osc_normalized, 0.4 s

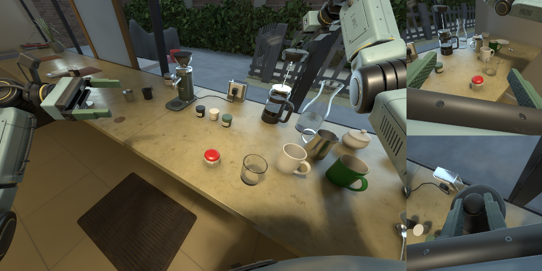R 680 -540 379, 72 -12 -68, -15 -99 2, 30. L 494 146 310, -6 -100 -7, -98 7 -19, 110. Camera 103 -18 488, 72 -16 -67, -21 -98 0

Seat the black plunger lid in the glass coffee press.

[-0.003, 0.001, -0.062, 0.000, 0.000, 0.000, 0.99, 0.000, 0.000, 0.000, 0.000, 0.000, 0.000, -1.00]
